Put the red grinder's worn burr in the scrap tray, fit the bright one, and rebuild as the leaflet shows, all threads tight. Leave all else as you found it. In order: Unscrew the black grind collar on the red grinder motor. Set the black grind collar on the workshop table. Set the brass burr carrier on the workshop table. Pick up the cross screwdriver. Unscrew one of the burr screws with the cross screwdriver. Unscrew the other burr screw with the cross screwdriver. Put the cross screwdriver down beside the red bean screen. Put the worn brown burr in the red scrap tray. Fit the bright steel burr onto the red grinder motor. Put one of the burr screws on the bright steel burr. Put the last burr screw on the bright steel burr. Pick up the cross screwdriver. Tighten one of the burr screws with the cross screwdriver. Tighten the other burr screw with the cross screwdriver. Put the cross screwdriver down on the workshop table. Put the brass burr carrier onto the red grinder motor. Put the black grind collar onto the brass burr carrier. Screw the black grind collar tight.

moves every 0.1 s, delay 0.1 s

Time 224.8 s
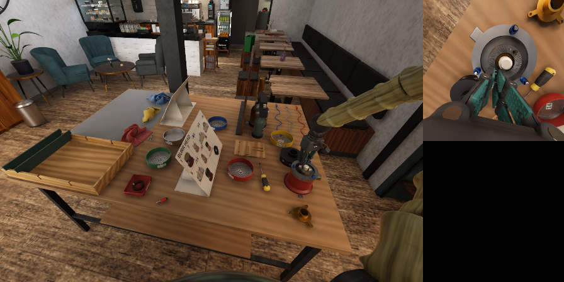C541 R623666411500600500403500477008e635517332 E484540

hold
hold
hold
R499499499500500500514
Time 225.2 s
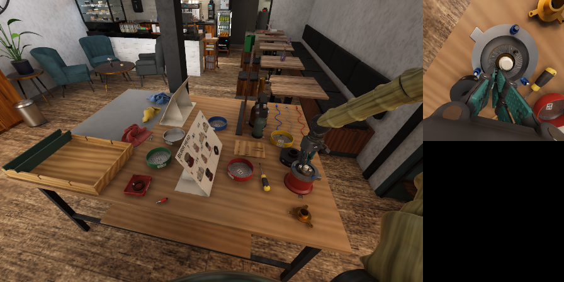C541 R623667410500600500403500477008e636518332 E484540

hold
hold
hold
hold
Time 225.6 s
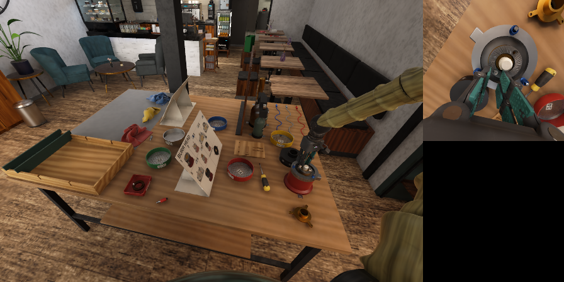C541 R623667410500600500403500477022e635518332 E484540

R499498500
R499496500
R500493500
R500490499
R499489499
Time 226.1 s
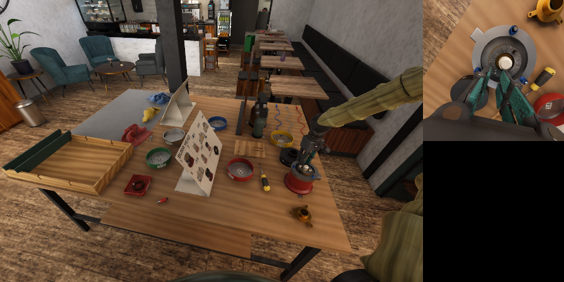C541 R623666411500600500403500477022e635517332 E484540

R499491499
R499495500
R500498500
R500499500
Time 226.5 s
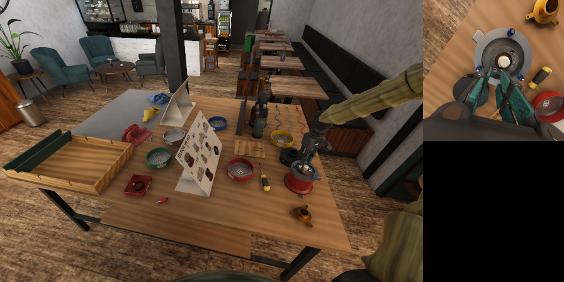C541 R623662410500600500403500477022e635515330 E484540

hold
R499497500500500500540
R499490499500497500540
R497481499500492500540
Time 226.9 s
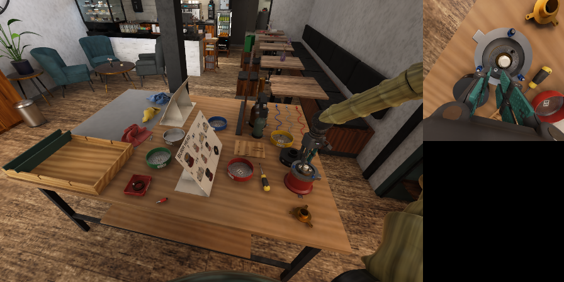C541 R623662410500600500403500477022e635515330 E484540

R488473498500477500532
R477467498500461500500e513494481
R465467497500454500500e512495483
R457469496500454500500e506495489
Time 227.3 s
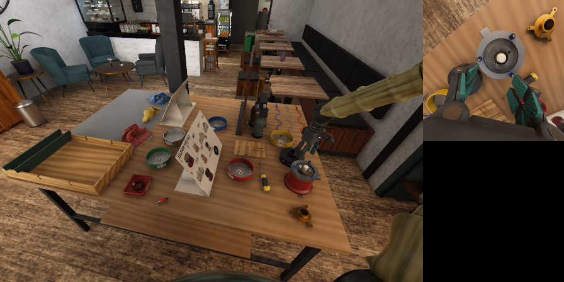C541 R618651410500600500416500446070e639512324 E484540

R450471496500455499500e501495494
R447473496500457499500
R445475495499459500500
R444477495499462500500e492497507
